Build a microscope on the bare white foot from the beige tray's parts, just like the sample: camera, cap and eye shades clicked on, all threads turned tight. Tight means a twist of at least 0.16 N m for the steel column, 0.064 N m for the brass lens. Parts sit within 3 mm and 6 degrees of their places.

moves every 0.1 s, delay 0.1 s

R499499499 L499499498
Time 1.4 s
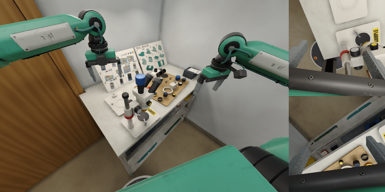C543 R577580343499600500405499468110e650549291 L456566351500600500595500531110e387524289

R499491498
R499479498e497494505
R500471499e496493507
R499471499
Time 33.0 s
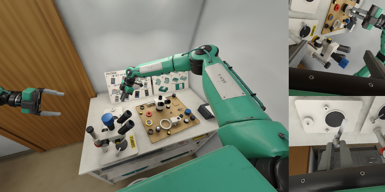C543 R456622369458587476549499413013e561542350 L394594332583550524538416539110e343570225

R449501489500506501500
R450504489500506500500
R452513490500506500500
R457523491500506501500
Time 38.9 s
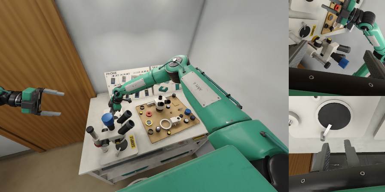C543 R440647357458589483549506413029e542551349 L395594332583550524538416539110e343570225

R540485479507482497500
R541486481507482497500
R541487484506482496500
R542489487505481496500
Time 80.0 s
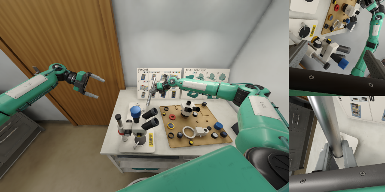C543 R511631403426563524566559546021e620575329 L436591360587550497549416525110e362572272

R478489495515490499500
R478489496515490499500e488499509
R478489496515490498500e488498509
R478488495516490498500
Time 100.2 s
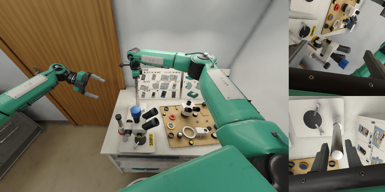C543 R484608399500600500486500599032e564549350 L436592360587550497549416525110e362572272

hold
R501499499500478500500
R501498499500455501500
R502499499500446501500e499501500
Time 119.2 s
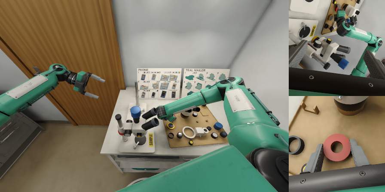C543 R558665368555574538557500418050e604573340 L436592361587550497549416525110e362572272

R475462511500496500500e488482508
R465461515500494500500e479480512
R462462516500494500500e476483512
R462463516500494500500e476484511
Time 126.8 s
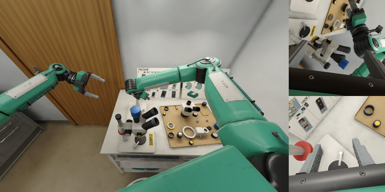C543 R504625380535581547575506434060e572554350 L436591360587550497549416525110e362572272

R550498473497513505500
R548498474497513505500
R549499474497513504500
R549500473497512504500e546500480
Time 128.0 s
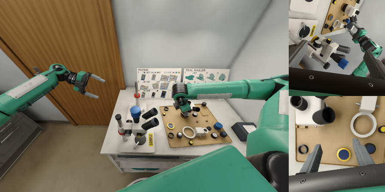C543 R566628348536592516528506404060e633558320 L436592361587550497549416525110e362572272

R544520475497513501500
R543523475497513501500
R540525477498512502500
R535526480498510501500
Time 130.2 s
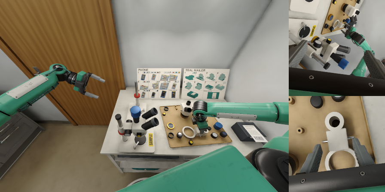C543 R594654334533594500499500400060e650563293 L436592361587550497549416525110e362572273

R503517498
R502512498
hold
R500501499
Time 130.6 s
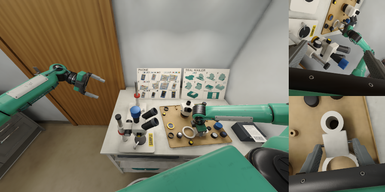C543 R596661333533594499498500400060e649564295 L436592361587550497549416525110e362572273

hold
R500499499500500500472
hold
hold
hold
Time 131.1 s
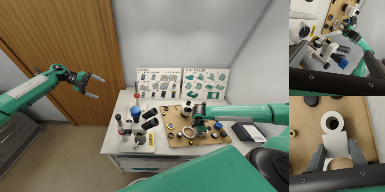C543 R596662333533594499498500400044e649564295 L436592361587550497549416525110e362572273

hold
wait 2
R499485499501499500500
R497471500500498501500
R491462502499493502500
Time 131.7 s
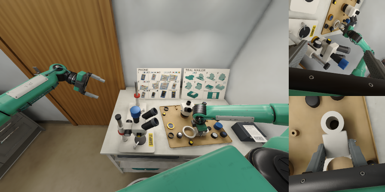C543 R596658333533594500499500400044e650564294 L436592361587550497549417525110e362572272

R485459505498487502500
R482462507498483503500
R481466508498482503500
R481468508498482503500
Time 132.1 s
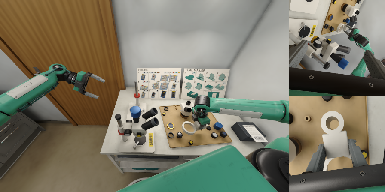C543 R590643336528596503519497402044e652562291 L435592361587550497549416525110e362572272

R481467507497482503500
R481467507497482504500
R481468507498482504500
R481468507498482503500
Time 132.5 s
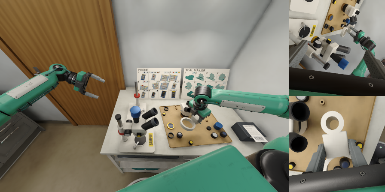C543 R582630339522597506545495411044e651561292 L436592361587550497549416525110e362572272

R480469507498482503500e494492514 Le501501502
R479469507498482503500
R478470508498482503500
R477472508498482503500
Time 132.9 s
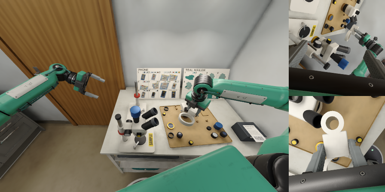C543 R574617343516598508568495427044e649558296 L436592361587550497549417525110e362572272

R477474509499482503500
R475474509500482503500
R474476509500482502500
R473478511500482502500
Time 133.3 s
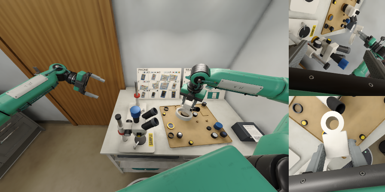C543 R563607347509599509585497448044e645555304 L436592361587550497549417525110e362572272

R471479511501481502500
R470480511501481503500
R469482511501482503500
R469483512502482502500e481488522
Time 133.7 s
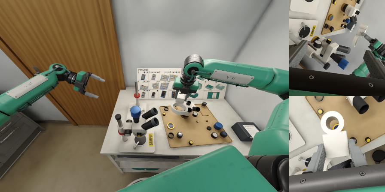C543 R551599352503599512596501474044e638551313 L436592361587550497549417525110e362572272

R469484512502482502500
R468483513502481502500
R469484512502482502500
R468485512502482502500
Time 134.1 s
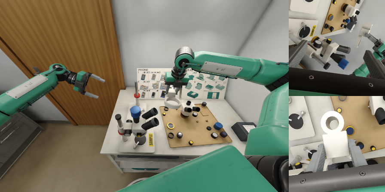C543 R538593358496599514600503501044e630547322 L436592361587550497549416525110e362572272

R468485511502482502500
R469485511503482502500
R469485512503482503500
R468486512503482502500e477493516
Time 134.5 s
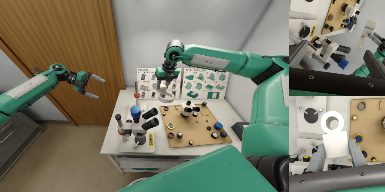C543 R524587363489598515596506528044e621544329 L436592361587550497549416525110e362572272

R468487512503482502500e474492516
R467488512503482502500
R467490512504482502500
R467492512505482502500
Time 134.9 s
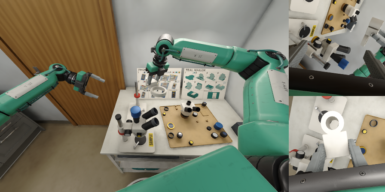C543 R510583369482597515585507553044e611542335 L436592361587550497549416525110e362572272

R467493513505482502500
R468496513505482501500
R468497512505483501500
R467499512505483502500
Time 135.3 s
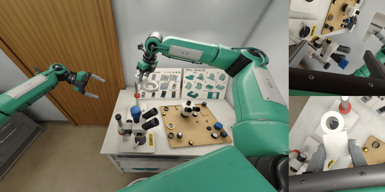C543 R496581375476596516567504574044e600542341 L436592361587550497549416525110e362572272

R469503512505483502500
R479514508504489501500
R490520503503494501500e490509505
R498515499e497506502
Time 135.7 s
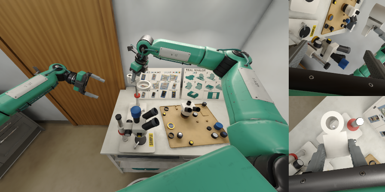C543 R485586379471594517551500586044e591544345 L436592360587550497549416525110e362572272

Re498502501
R502498498
hold
R500498499
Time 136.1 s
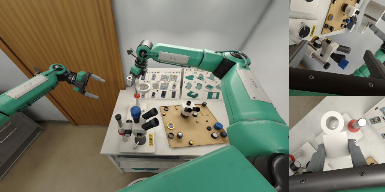C543 R484589379470594517550500587044e590546345 L436592360587550497549416525110e362572272

hold
R504498503
R510497511
R515497519
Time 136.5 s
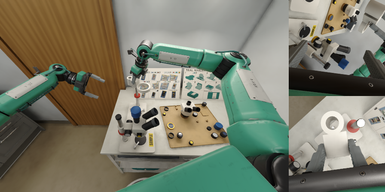C543 R485589381470594517550500587044e591546345 L436592360587550497549416525110e362572272

R519497524500501500500
R518500523
R514502518
R508504510
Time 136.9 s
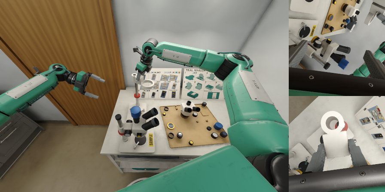C543 R492589391470594517550500586044e593547344 L436592360587550497549416525110e362572272

R503503503
R501503499500500499500
R500504498
R500503498
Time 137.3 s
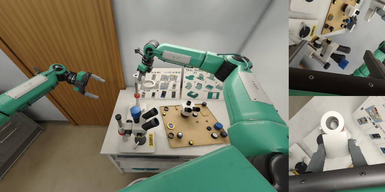C543 R493592393471594517550500586044e594549344 L436592360587550497549416525110e362572272

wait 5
R501498498
hold
R501497498
R501497498
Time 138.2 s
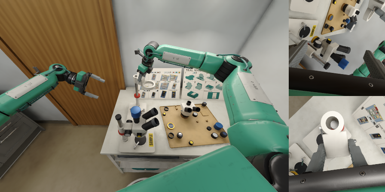C543 R493593393471594517550500586044e594549344 L436592360587550497549416525110e362572272

hold
R501499498
R501511498
R501524498
R501532498
R501533498e497513502
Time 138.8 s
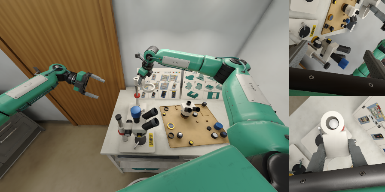C543 R494600393471594517551500586044e595552345 L436592360587550497549416525110e362572272

R501533498e499513501
R501533498e496515502
R501534498e496515502
R501534498
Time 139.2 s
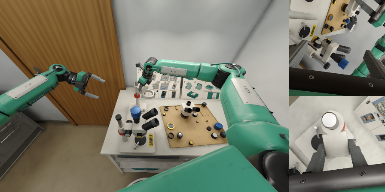C543 R493615393471594517551500586044e595558345 L436592360587550497549416525110e362571272

R501526498
R501518497
R501507497
R501501498
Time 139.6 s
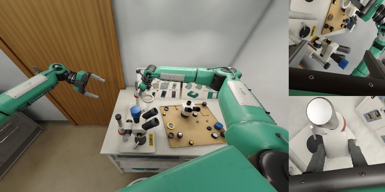C543 R493626393471594517551500586044e594563345 L436591360587550497549416525110e362571272

hold
hold
R501498499500500500500
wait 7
R501498499500500500515
R500499499
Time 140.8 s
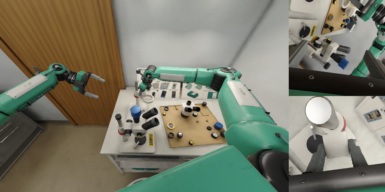C543 R493626393470594517551500586044e594563345 L436591360587550497549416525110e362572272

hold
hold
hold
R502495497
R505489496
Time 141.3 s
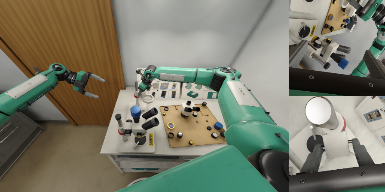C543 R493626393470594517551500586059e594563345 L436591361587550497549416525110e362572272

R506484495
R506483495
R504487497500500499500
hold
